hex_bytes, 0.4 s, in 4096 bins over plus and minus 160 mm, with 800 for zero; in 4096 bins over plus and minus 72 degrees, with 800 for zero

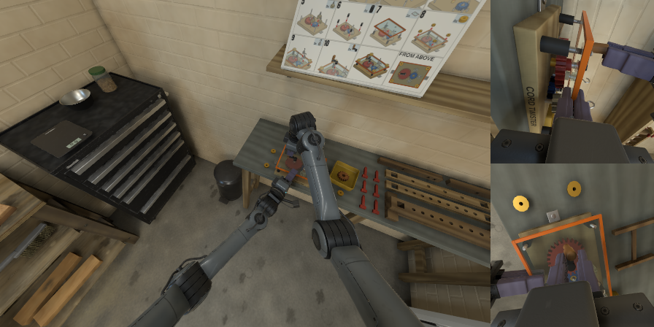R 212 594 467, 9 98 19, 47 -21 86, 18. L 223 648 385, 65 -1 76, -1 -100 -1, 6. Base. Head 0 56. Camera 707, 0 83 56, 100 0 0

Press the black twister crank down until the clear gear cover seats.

80782E6F67FB7F87EFAE58047B47FA800800800FFF800800800800800
